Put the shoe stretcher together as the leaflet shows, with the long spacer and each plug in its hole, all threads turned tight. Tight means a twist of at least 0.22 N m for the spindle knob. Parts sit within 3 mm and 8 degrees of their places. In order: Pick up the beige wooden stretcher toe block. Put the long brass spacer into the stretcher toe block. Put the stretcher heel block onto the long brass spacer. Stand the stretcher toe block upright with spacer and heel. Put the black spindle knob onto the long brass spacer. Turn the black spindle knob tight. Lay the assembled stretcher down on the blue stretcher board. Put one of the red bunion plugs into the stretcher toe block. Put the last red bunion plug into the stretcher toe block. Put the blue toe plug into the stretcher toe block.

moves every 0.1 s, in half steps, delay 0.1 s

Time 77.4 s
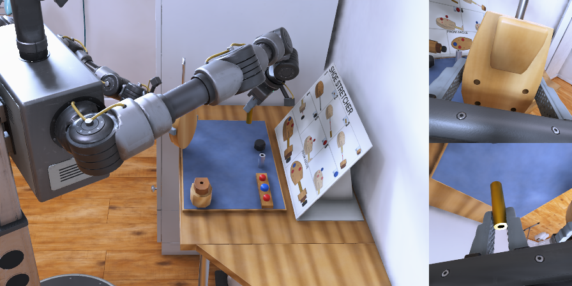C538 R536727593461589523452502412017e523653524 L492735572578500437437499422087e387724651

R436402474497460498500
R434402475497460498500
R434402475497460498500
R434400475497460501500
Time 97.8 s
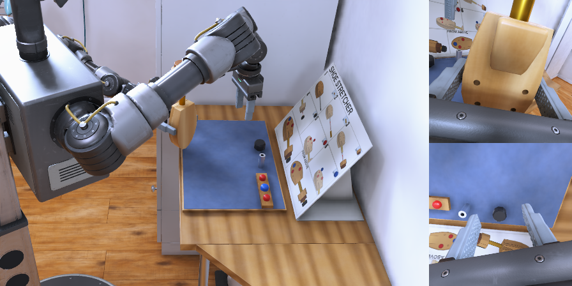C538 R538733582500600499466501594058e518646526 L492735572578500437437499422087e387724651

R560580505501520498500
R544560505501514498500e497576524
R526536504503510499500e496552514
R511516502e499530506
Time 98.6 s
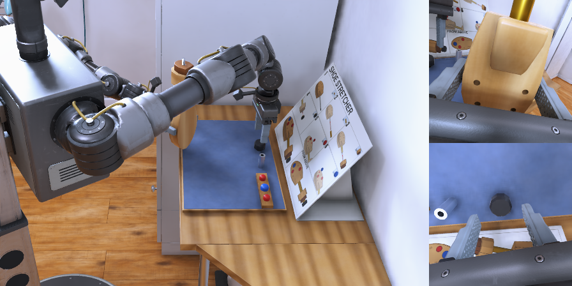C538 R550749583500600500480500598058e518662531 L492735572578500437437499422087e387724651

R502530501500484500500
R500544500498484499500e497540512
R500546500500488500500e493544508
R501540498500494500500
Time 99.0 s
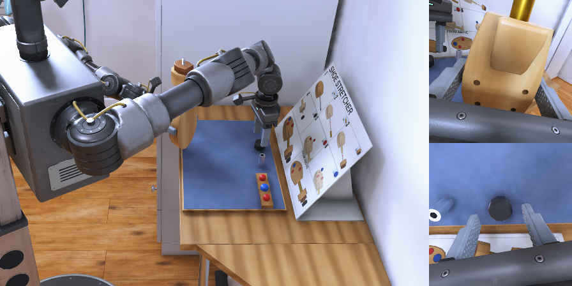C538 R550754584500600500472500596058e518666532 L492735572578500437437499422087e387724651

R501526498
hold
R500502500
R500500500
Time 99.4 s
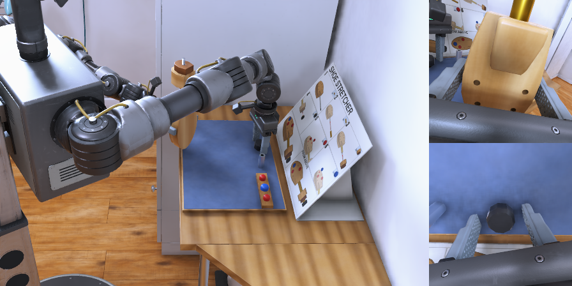C538 R550760583500600500470500595058e517671533 L492735572578500437437499422087e387723651

R498500499500500500460
R498500499500500500460
R500498500500500500460
R500498500500500500460
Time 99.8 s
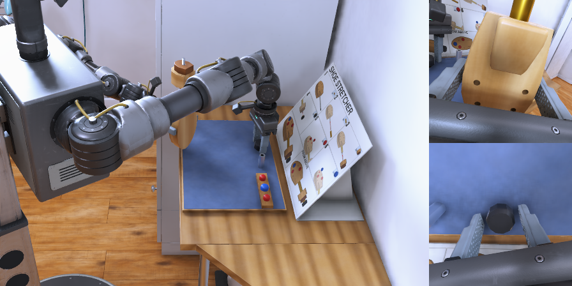C538 R550760584500600500470500595041e517671533 L492735572578500437437499422087e387723651

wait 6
R498498499
hold
hold
hold
R497474498500496500500
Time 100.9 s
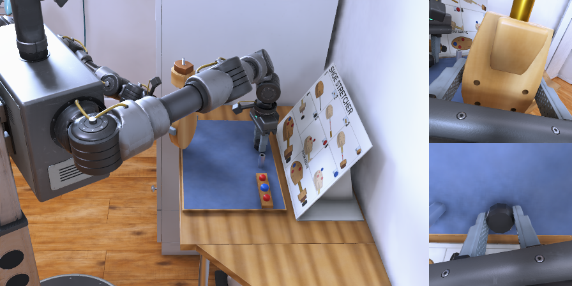C538 R550760584500600500470500595034e517671533 L492735572578500437437499422087e387723651

R492446498500488500500
R480416495501466498500
R465402493500440500500
R451390492500418500500
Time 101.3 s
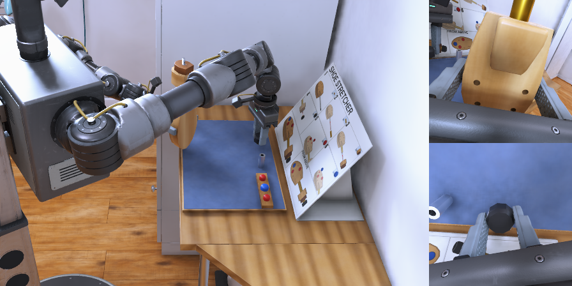C538 R548748583501600500455500589034e520657528 L492735572578500437437499422087e387723651

R447392492499410502500
R444392492499406502500
R445392491499404502500
R443392490499404502500
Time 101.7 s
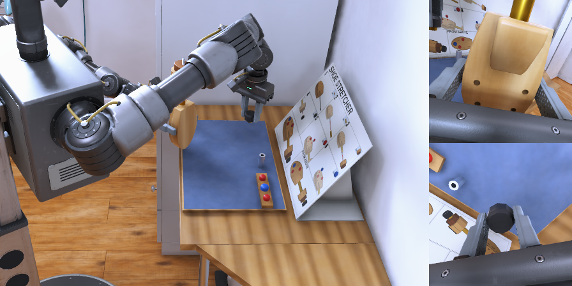C538 R537727582500600500411500546034e517636523 L492735572578500437437499422087e387723651

R442394489499404502500
R439396489497404501500
R433398491499404502500
R429400491499402502500e434410475
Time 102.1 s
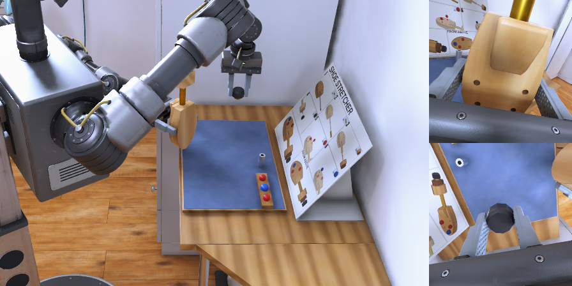C538 R527708580500600500401500489034e510622519 L492735572578500437437499422087e387723651

R424404487499402502500
R419410487499404502500
R415416487499406502500
R415422487499408502500
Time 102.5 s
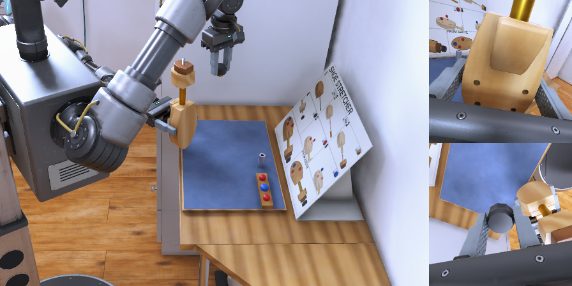C538 R512689578500600499430500429034e497605513 L492735572578500437437499422087e387723651

R418428489499414502500
R432442490499430502500
R451460492499450502500
R474478496499472502500
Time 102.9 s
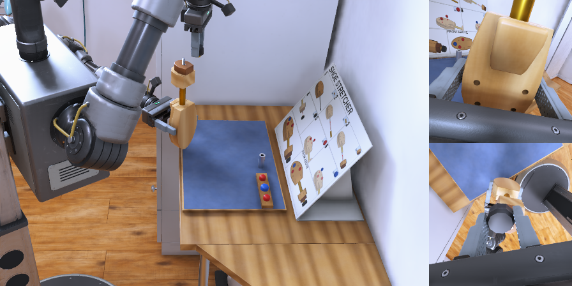C538 R496675575501600499481499402034e484594508 L492735572578500437437499422087e387723651

hold
hold
hold
hold
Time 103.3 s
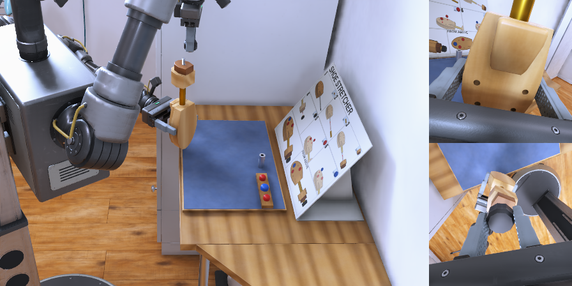C538 R493672575500600498494498400034e481593507 L492735572578500437437499422087e387723651

R485504498
R474510501
R474518501
R481520500503500499500
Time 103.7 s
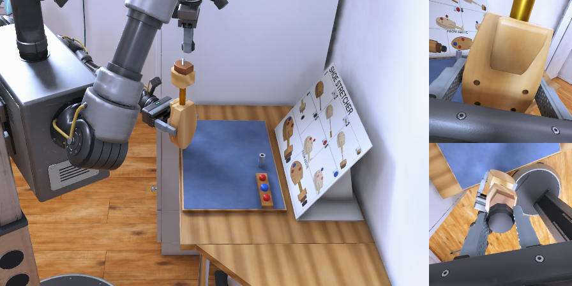C538 R490673575500600498494498400034e481593507 L492735572578500437437499422087e387723651

R491518499
R498512499
R501510498
R498510499
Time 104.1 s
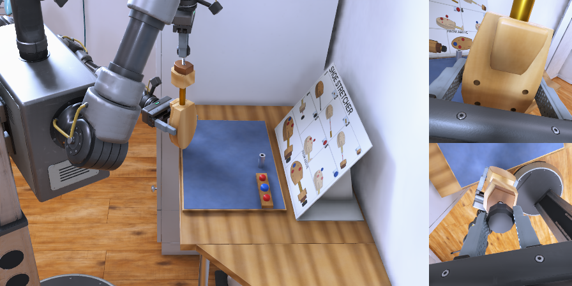C538 R489677575500600499494499400034e482594507 L492735572578500437437499422087e387723651

R498510499
R498510499
R501508498
hold
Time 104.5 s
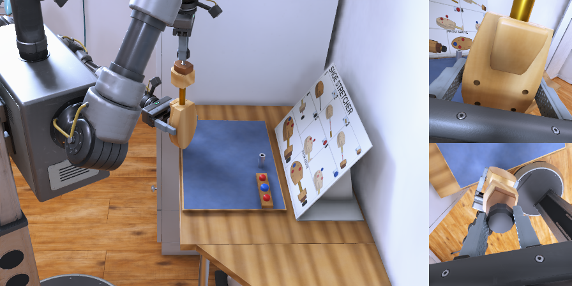C538 R488679575500600500494500400034e483594508 L492735572578500437437499422087e387723651

hold
R498498499
hold
R498500499
R498506499
R498510499
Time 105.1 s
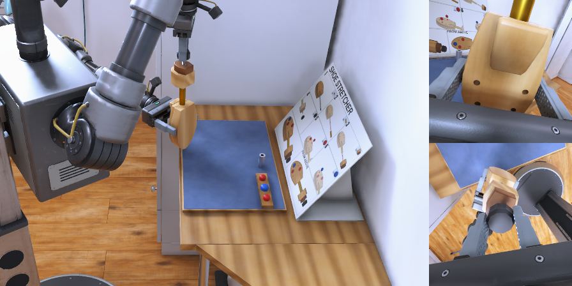C538 R489679575500600500493500400034e484594508 L492735572578500437437499422087e387723651

R500512500
R500508500
hold
R498502499
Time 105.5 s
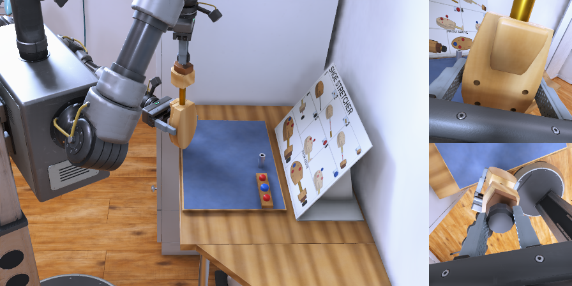C538 R489681575500600499494499400034e485595509 L492735572578500437437499422087e387723651

hold
hold
R501500498500530500500
R501500498500564500500
R500500500500594500500
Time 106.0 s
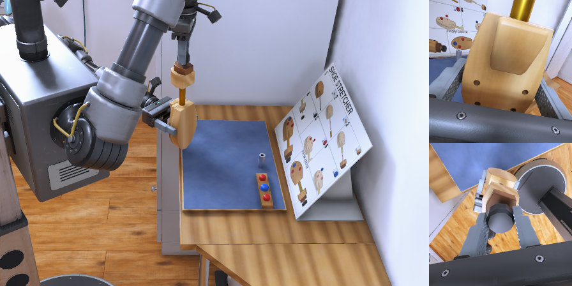C538 R489682575500600499481499402034e485595509 L492735572578500437437499422087e387723651

R498502499500612500500
R498502499500622500500
R498502499500626500500
R498500499500628500500
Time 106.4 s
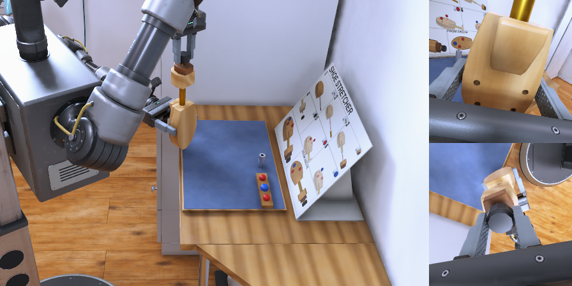C538 R489682575500600499418500443034e490599509 L492735572578500437437499422087e387723651

R498500499500624500500
R498502499500624500500
R498502499500626500500e520518509
R498502499500624500500e510512506
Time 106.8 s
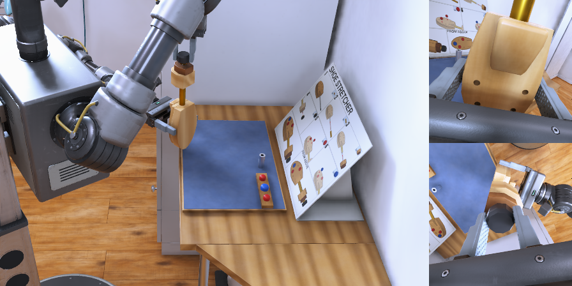C538 R489682575500600499404500527034e496603511 L492735572578500437437499422087e387723651

R498500499500624500500e505508503
R497500498500626500500e502502501
R498500499500628500500e503502502
R498502499500624500500e502500501
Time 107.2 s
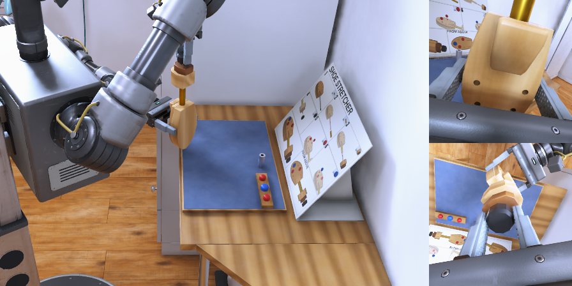C538 R489682575500600499458501591034e497604512 L492735572578500437437499422087e387724651

R498502499500626500500e502502501
R498500499501626498500e502502501
R498500499501628498500e502502501
R500500500500626500500e504502500
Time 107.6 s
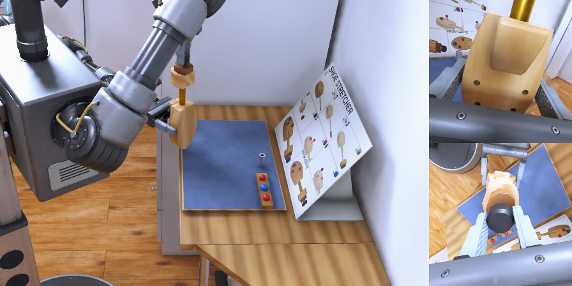C538 R488682575500600499552501586034e497605512 L492735572578500437437499422087e387724651

R500502500500626500500e500500500
R500502500501626498500e502502501
R498502499501624498500e500500500
R498500499501612498500
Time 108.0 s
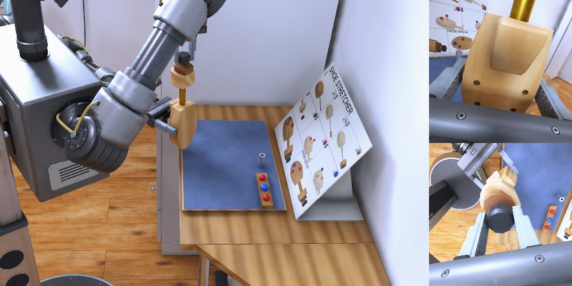C538 R489682575500600499599500516034e497605512 L492735572578500437437499422087e387723651

R498500499500594500500e504504500
R500502500500556500500
hold
R498500499500504500500
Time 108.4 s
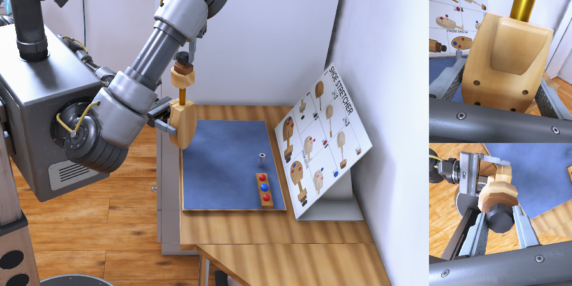C538 R489682575500600499596500473034e498605513 L492735572578500437437498422087e387724651

hold
hold
R499502497500500500512
hold
hold
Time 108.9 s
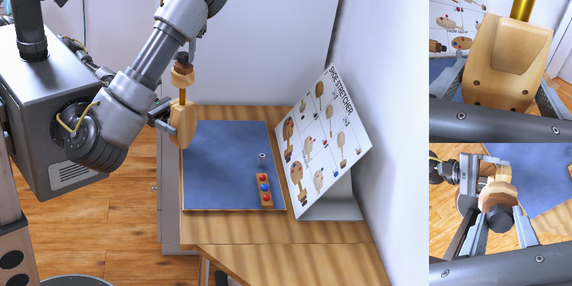C538 R488682575500600499596499472042e498605512 L492735572578500437437499422087e387723651

R500498500
R500498500500484500500
R498498499500456500500
R498500499502426501500e486484492
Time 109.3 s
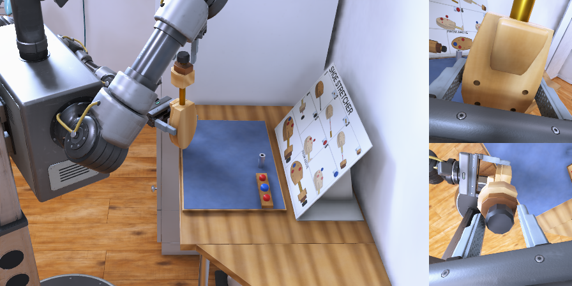C538 R489682575500600499597500475046e498605512 L492735572578500437437499422087e387723651

R498500499502400501500
R498498499500386500500
R498498499500380500500
R498498499499380502500e474480494
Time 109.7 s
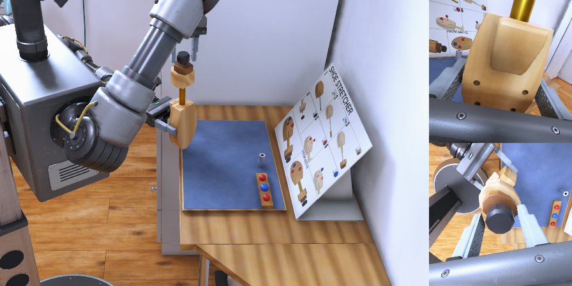C538 R489682575500600499593500536046e495602511 L492735572578500437437499422087e387723651

R500500500499380502500
R498500499500380500500
R498498499502380501500e473482491
R498498499502378501500
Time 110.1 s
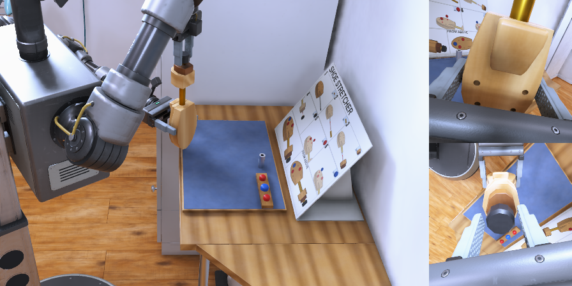C538 R488682575500600499536501593046e490598510 L492735572578500437437499422087e387724651

R501498498499378502500
R498500499499380502500
R500500500500380500500e485490498
R498500499502380501500e497496498
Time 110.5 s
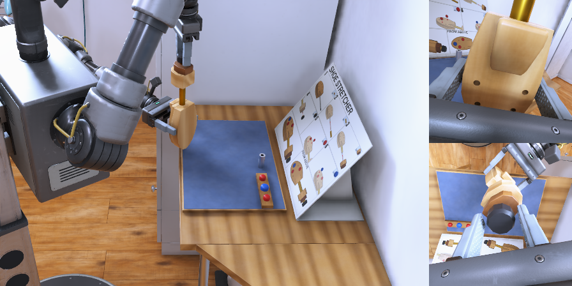C538 R488682575500600499446501584046e483595509 L492735572578500437437499422087e387724651

R501498498502380501500e501498498
R501498498501380503500e501500498
R501498498499378502500e503500499
R498500499500378500500e500500500
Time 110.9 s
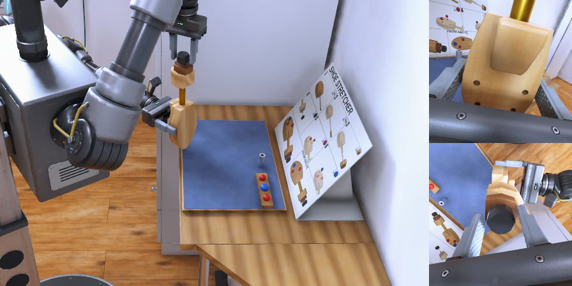C538 R489682575500600499401500516046e484595509 L492735572578500437437499422087e387724651

R498500499500382500500e500500500
R498500499500388500500e503502499
R498498499499400502500
R500500500499428502464
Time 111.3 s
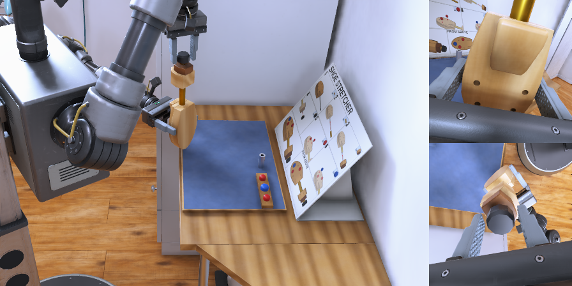C538 R488682575500600499415500448046e484595509 L492735572578500437437499422087e387724651

R500498500500464500500e503500499
hold
hold
hold
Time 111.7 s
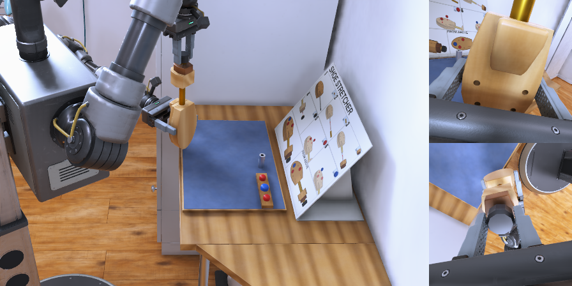C538 R488682575500600499436499423036e484595509 L492735572578500437437499422087e387723651

hold
R498500499500516500500
R498500499500544500500
R500500500500574500500
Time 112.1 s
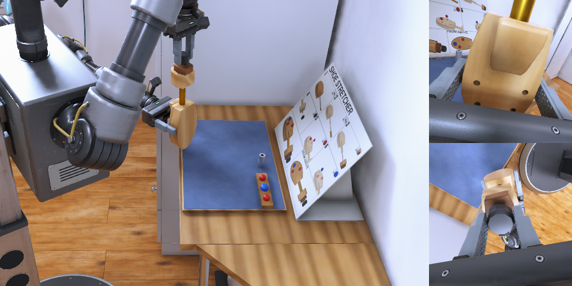C538 R488682575500600499434499425035e484595509 L492735572578500437437499422087e387723651

R501500498500598500500
R501500498501614498500
R498500499501620498500e523514504
R498500499500620500500
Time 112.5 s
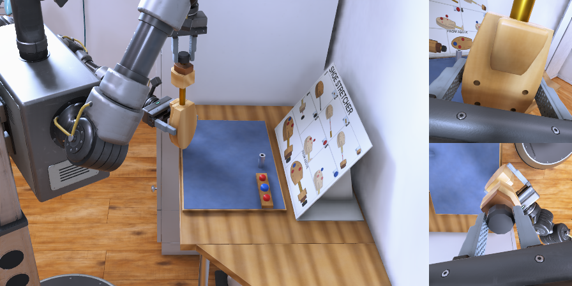C538 R489682575500600499401500488035e490598509 L492735572578500437437499422087e387723651

R498500499500620500500
R498500499500620500500
R498500499500620500500
R498500499500620500500
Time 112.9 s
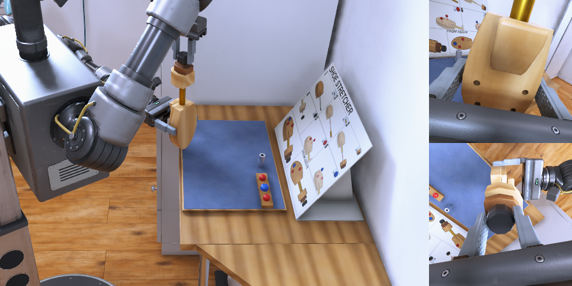C538 R489682575500600499418500558035e494601510 L492735572578500437437498422087e387723651

R498500499500620500500e517518507
R498500499500618500500e504508505
R498500499500620500500
R498498499500620500500e501500503
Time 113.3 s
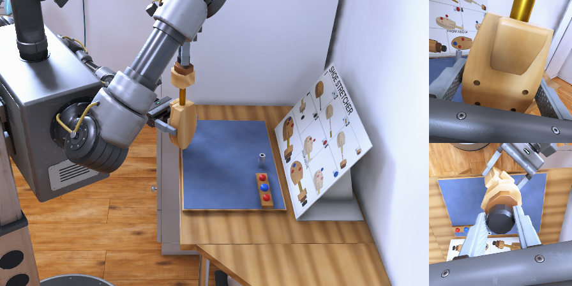C538 R489682575500600499497501600035e498605512 L492735572578500437437499422087e387724651

R500500500500620500500e499500502
R498500499500620500500e496496500
R498500499500622500500e503502502
R498500499500620500500e502500501
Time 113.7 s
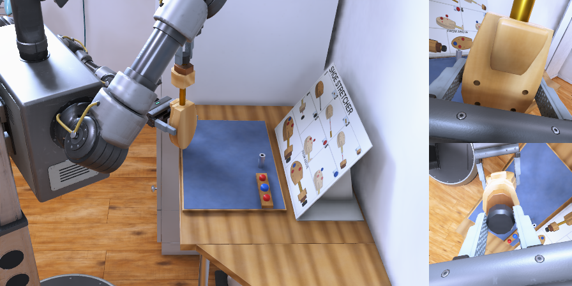C538 R489682575500600499565500576035e497605512 L492735572578500437437499422087e387724651

R498500499500622500500e502500501
R498500499500612500500e498500499
R498500499500598500500
R498500499500572500500
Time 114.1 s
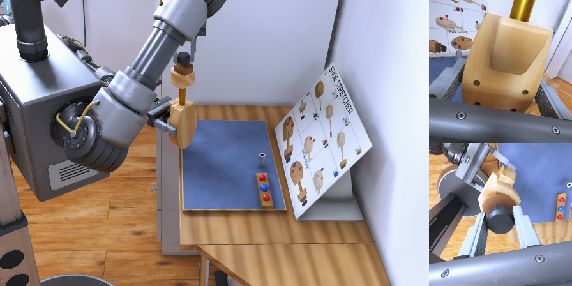C538 R489682575500600499600500505035e497605512 L492735572578500437437499422087e387723651

R498500499500536500500
hold
hold
hold
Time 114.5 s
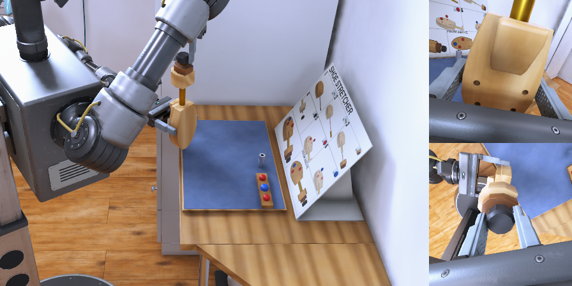C538 R488682575501600499596499473035e498606513 L492735572578500437437499422087e387724651

hold
R500500500500500500511
hold
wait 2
R499498497502496501500
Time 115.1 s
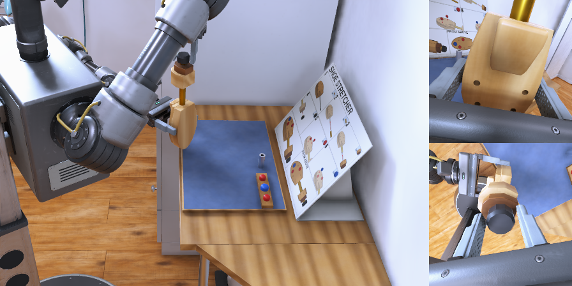C538 R489682575501600499596499473046e498606513 L492735572578500437437499422087e387724651

R499498497502472501500
R498500499499442502500e490488494
R498500499499412502500
R498498499500392500500
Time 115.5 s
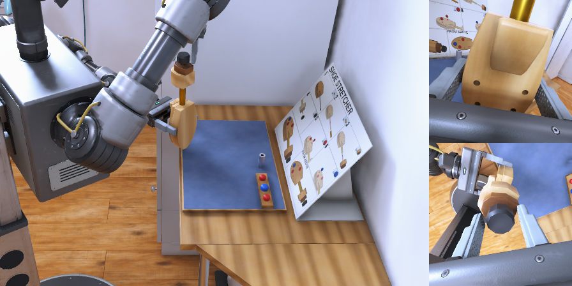C538 R489682575500600499600500499046e497604512 L493735572578500437437499422087e387723651

R498498499500382500500e476478490
R500500500500380500500
R498500499499378502500
R498500499499380502500
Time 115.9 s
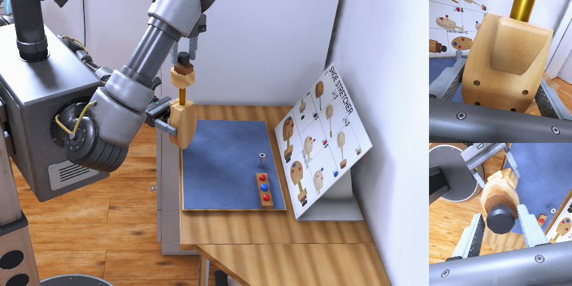C538 R488682575500600499570501572046e492600511 L492735572578500437437499422087e387723651

R498498499502380501500e473478491
R501498498502380501500
R499498497502380501500
R499500497500380500500
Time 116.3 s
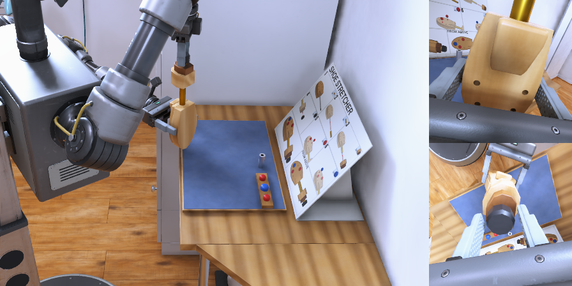C538 R489682575500600499504501600046e488597509 L492735572578500437437499422087e387723651

R498500499500382500500
R500498500500382500500
R500498500499380502500e492496498
R498498499499380502500e501500498
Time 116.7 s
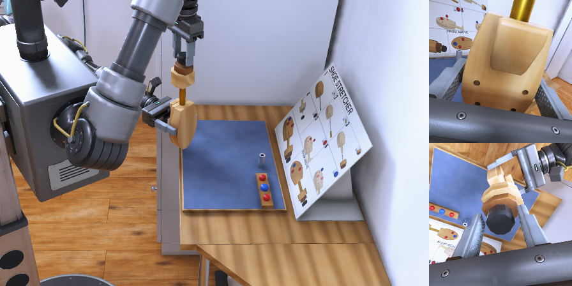C538 R488682575500600499429501570046e484595509 L492735572578500437437499422087e387723651

R499500497501382503500e505502499
R501500498502380501500e504502498
R500500500500378500500e500500500
R498500499500382500500e497500501
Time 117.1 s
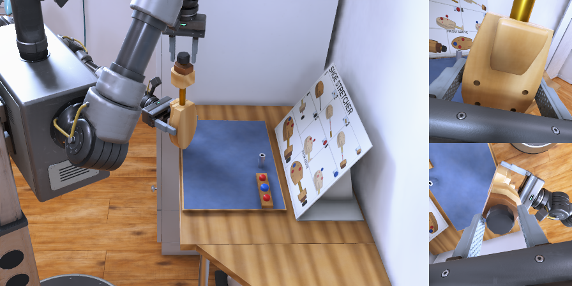C538 R489682575500600499400500495046e484595508 L492735572578500437437499422087e387724651

R498498499499394502500e502500501
R498498499499412502464
R500498500500446500500
hold
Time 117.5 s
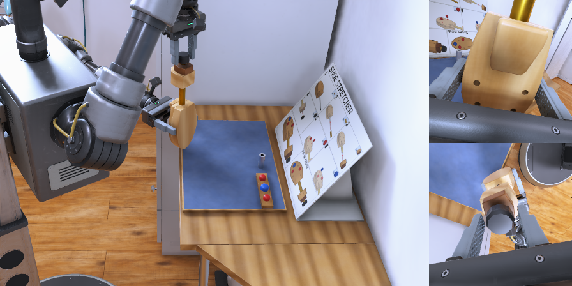C538 R488682575500600499429499429043e484595509 L492735572578500437437499422087e387723651

R498500499
R498500499500506500500
R500500500500528500500
R500500500500558500500
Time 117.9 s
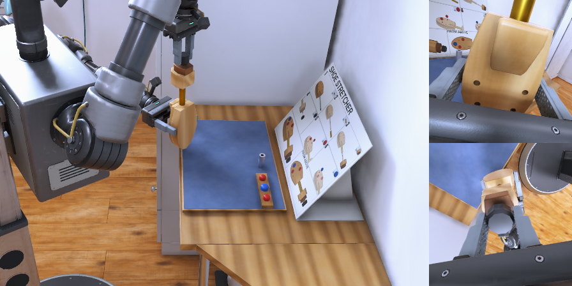C538 R488682575500600499436499423034e483594509 L492735572578500437437499422087e387723651

R501500498501588498500
R501500498501610498500
R501500498501618498500
R500500500501620498500
